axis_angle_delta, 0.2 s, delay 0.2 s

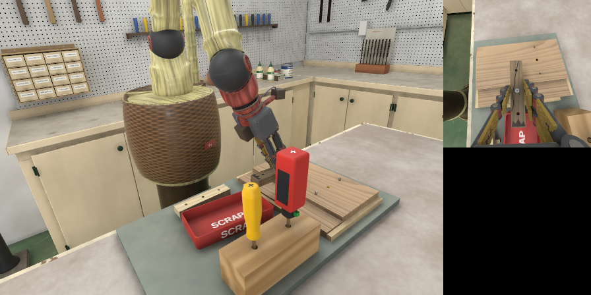R 562 -152 117, 19 41 -89, 92 -38 2, 31. Base. Camera 821 -686 435, -58 71 -41, 79 61 -7

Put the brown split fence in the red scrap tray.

position: -4.1 -9.8 -0.9; rotation: 0.00 0.12 -0.99 2.7; gripper: 0.0
base: 0.0 0.0 0.0
